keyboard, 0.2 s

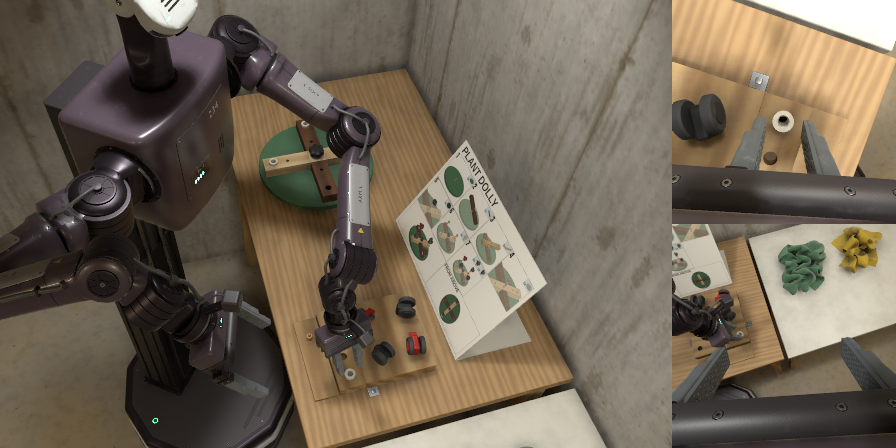R -87 949 484, 65 76 0, 4 -3 -100, 110. L 71 1317 652, 15 95 -27, -87 0 -49, 34. Base. Camera 1393, 3 79 62, 100 -3 0

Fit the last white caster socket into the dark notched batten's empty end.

L> d3 f14 s3
